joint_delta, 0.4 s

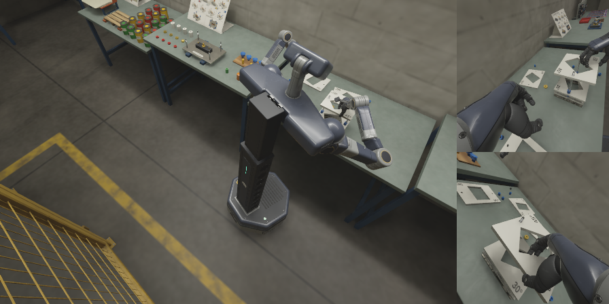R joints 36 71 -77 103 61 -69 22, 490 -28 1011, 1 5 -100, 74 67 4, 43, tips 15 16 124, 25 70 125, 6 78 125, -10 43 56, -22 41 51. L joints 65 60 -38 89 82 -102 -2, 465 331 1090, -14 -40 -91, -95 32 0, 19, tips 15 -23 124, 15 -71 125, 7 -43 74, -10 -40 66, -21 -39 59. Torso joints 605. Base. Camera -616 -512 2105, 28 46 -84, 85 -53 0

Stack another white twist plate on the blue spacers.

R507478483500478517495486t503531492i498485495m500485496r500500500l501499501 L500500500500500500500501t500501500i500500500m500500499l500500499 B500500500
